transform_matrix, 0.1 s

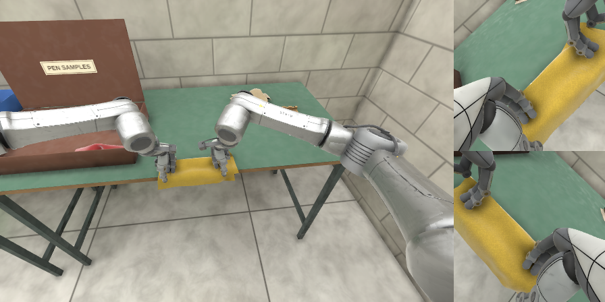R 602 -45 843, -23 -5 -97, 95 21 -24, 36, tips 14 25 134, 26 77 135, 7 76 135, -11 43 71. L 600 138 843, -23 4 -97, -96 19 23, 35, tips 14 -25 134, 26 -77 136, 7 -76 135, -11 -43 71. Base. Camera 135 -10 1373, 72 -9 -69, -12 -99 0
right matrix: -0.217 0.948 -0.234 0.602 0.976 0.211 -0.049 -0.045 0.003 -0.239 -0.971 0.843; gripper: 0.036; thumb: 0.014 0.025 0.134; index: 0.026 0.077 0.135; middle: 0.007 0.076 0.135; ring: -0.011 0.043 0.071
left matrix: -0.191 -0.955 -0.227 0.600 -0.982 0.186 0.043 0.138 0.001 0.231 -0.973 0.843; gripper: 0.035; thumb: 0.014 -0.025 0.134; index: 0.026 -0.077 0.136; middle: 0.007 -0.076 0.135; ring: -0.011 -0.043 0.071
base: 0.000 0.000 0.000

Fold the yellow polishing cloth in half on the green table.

right matrix: -0.218 0.947 -0.236 0.602 0.976 0.212 -0.051 -0.045 0.002 -0.241 -0.970 0.842; thumb: 0.014 0.024 0.134; middle: 0.007 0.077 0.135
left matrix: -0.191 -0.954 -0.230 0.599 -0.982 0.186 0.044 0.138 0.000 0.234 -0.972 0.842; thumb: 0.014 -0.024 0.134; middle: 0.007 -0.077 0.135
